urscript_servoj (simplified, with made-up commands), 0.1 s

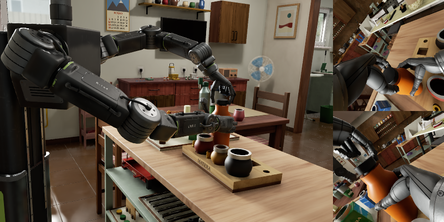R joints 56 -7 -77 54 52 -5 82, 574 270 148, -11 96 -26, 99 11 -2, 75, tips 12 -5 105, 18 83 106, 4 82 106, -10 82 102, -24 89 85. L joints 116 57 -122 105 71 -54 55, 569 272 227, -2 2 -100, -100 1 2, 49, tips 13 -8 105, 20 -70 105, 5 -70 105, -8 -34 55, -18 -34 49. Torso joints 798. Base. Camera 479 -873 426, -11 97 -21, 99 12 4
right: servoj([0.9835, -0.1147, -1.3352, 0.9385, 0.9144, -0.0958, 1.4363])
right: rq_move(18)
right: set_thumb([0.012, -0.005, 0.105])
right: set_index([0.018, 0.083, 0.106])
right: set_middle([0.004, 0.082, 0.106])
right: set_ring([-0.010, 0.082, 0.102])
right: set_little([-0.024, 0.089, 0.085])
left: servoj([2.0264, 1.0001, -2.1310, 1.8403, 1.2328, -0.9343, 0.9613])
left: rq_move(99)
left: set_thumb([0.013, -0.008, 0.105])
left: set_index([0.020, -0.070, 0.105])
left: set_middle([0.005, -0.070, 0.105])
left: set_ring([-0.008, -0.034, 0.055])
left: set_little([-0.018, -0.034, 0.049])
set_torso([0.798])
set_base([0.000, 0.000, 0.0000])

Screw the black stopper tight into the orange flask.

right: servoj([0.9837, -0.1157, -1.3418, 0.9333, 0.9191, -0.0900, 1.4363])
right: rq_move(65)
right: set_thumb([0.008, 0.026, 0.106])
right: set_index([0.017, 0.064, 0.108])
right: set_middle([0.003, 0.071, 0.105])
right: set_ring([-0.010, 0.075, 0.103])
left: servoj([2.0319, 0.8430, -2.1513, 1.8346, 1.1244, -1.2695, 1.6385])
left: rq_move(100)
left: set_middle([0.006, -0.070, 0.105])
left: set_little([-0.017, -0.033, 0.050])
set_base([0.000, 0.000, -0.0002])
